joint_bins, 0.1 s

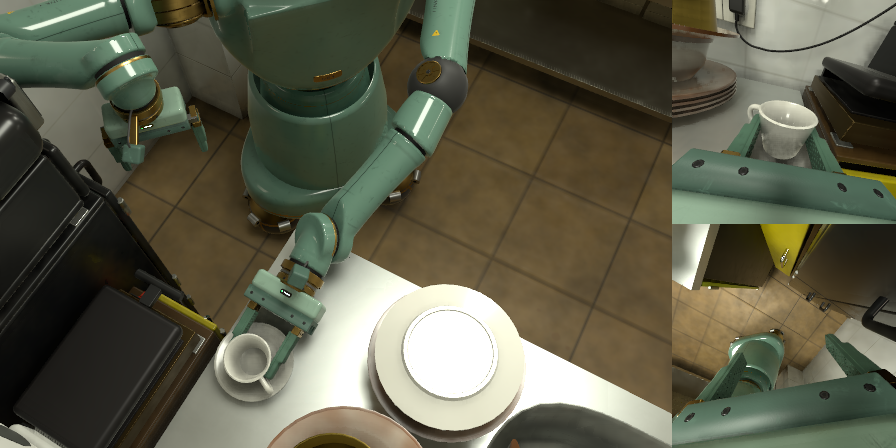R joints 143 77 -94 133 162 -132 107, 398 -315 132, 0 0 -100, 0 -100 0, 110. L joints 106 -19 -114 44 -9 -19 -54, 729 -261 47, 67 -72 -19, -73 -69 0, 59. Torso joints 122. Camera 1013 -171 1026, -42 8 -90, 27 96 -4

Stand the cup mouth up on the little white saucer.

128 128 128 128 128 128 128 255 126 128 129 127 126 128 128 117 128
